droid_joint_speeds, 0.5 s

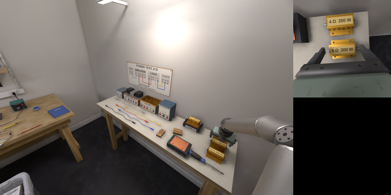R joints 46 39 31 97 -46 31 -137, 616 -265 65, 35 -22 -91, -53 -85 0, 106. Torso joints 495. Base. Camera 23 163 684, 87 12 -47, 14 -99 0

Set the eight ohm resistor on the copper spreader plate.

[-0.03, 0.03, -0.04, 0.01, -0.04, -0.05, 0.04, 0.04, 0.000, 0.000, 0.000, 0.000]
